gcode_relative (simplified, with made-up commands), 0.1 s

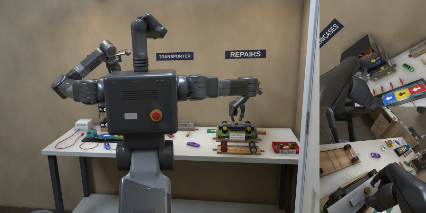R 452 -484 122, 0 0 -100, -34 94 0, 16, tips 15 25 124, 15 68 125, 7 43 74, -10 40 66, -22 39 59. L 476 194 365, 0 0 -100, -100 0 0, 96, tips 15 12 123, 21 -106 124, 4 -106 125, -13 -107 122, -28 -104 102. Base. Camera -1241 -144 669, 96 6 -26, 5 -100 -5

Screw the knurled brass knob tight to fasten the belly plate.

T1 G91 G1 X0.0 Y-0.1 Z-5.7 A-0.1 B-0.1 C0.1 S15.7
